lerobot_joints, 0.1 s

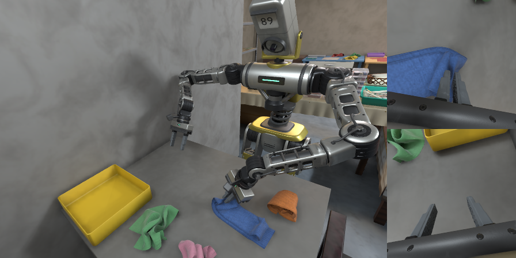R joints 65 78 -85 123 50 -56 53, 436 -311 135, 50 4 -86, 7 -100 0, 60. L joints 70 27 -98 81 85 -44 25, 496 27 46, 14 -46 -88, -47 -81 35, 7. Torso joints 448. Base. Camera 943 330 637, -63 -63 -45, -68 73 -8
{"right_j1.pos": 65.3, "right_j2.pos": 77.6, "right_j3.pos": -85.5, "right_j4.pos": 122.7, "right_j5.pos": 50.5, "right_j6.pos": -55.8, "right_j7.pos": 52.7, "right_grip.pos": 54, "left_j1.pos": 70.2, "left_j2.pos": 27.4, "left_j3.pos": -97.7, "left_j4.pos": 81.3, "left_j5.pos": 85.4, "left_j6.pos": -44.0, "left_j7.pos": 25.4, "left_grip.pos": 7, "t1.pos": 448.0, "forward.pos": 0.0, "left.pos": 0.0, "turn_left.pos": 0.0}

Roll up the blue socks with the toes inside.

{"right_j1.pos": 65.3, "right_j2.pos": 77.6, "right_j3.pos": -85.5, "right_j4.pos": 122.7, "right_j5.pos": 50.5, "right_j6.pos": -55.9, "right_j7.pos": 52.7, "right_grip.pos": 54, "left_j1.pos": 66.9, "left_j2.pos": 29.8, "left_j3.pos": -93.9, "left_j4.pos": 78.8, "left_j5.pos": 92.7, "left_j6.pos": -42.4, "left_j7.pos": 19.1, "left_grip.pos": 7, "t1.pos": 448.0, "forward.pos": 0.0, "left.pos": 0.0, "turn_left.pos": 0.0}
